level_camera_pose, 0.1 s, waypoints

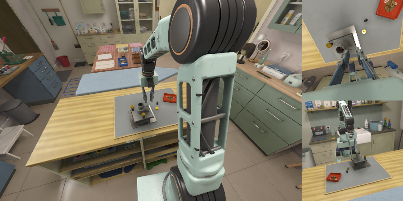R -17 465 496, -1 100 -1, 96 1 29, 26. Base. Camera 649, 0 69 72, 100 0 0
R496616374499600499596501529026 B500500500

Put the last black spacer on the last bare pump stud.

R506619392499600500597501523026
